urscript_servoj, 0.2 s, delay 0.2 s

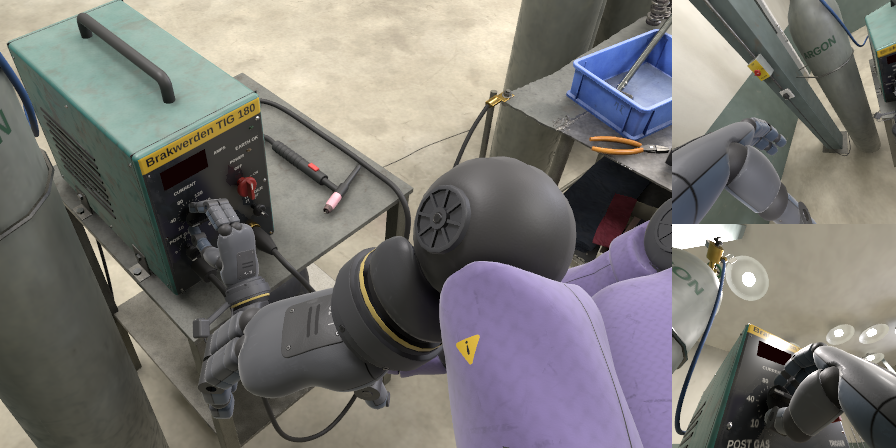R joints 49 5 4 46 52 67 -33, 695 -459 896, 71 -70 2, -32 -31 89, 24, tips 16 19 106, 26 59 107, 7 59 107. L joints 141 8 -84 82 92 -97 74, 499 -12 1202, 0 0 -100, -100 0 0, 83, tips 17 11 104, 26 -92 107, 7 -92 107. Torso joints 235. Camera 463 209 1601, 3 -69 -73, -100 -4 -1
servoj([0.8527, 0.0901, 0.0636, 0.8099, 0.9014, 1.1664, -0.5805]) # right
rq_move(180) # right
set_thumb([0.016, 0.019, 0.106]) # right
set_index([0.026, 0.059, 0.107]) # right
set_middle([0.007, 0.059, 0.107]) # right
servoj([2.4589, 0.1448, -1.4661, 1.4313, 1.6008, -1.6890, 1.2904]) # left
rq_move(0) # left
set_thumb([0.017, 0.011, 0.104]) # left
set_index([0.026, -0.092, 0.107]) # left
set_middle([0.007, -0.092, 0.107]) # left
set_torso([0.235])

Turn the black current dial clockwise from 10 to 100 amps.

servoj([1.0517, -0.0239, 0.1956, 0.6279, 1.1541, 1.3363, -0.1296]) # right
rq_move(225) # right
set_thumb([0.020, 0.045, 0.097]) # right
set_index([0.026, 0.041, 0.099]) # right
set_middle([0.007, 0.049, 0.103]) # right
servoj([2.4581, 0.1431, -1.4663, 1.4291, 1.6006, -1.6889, 1.2902]) # left
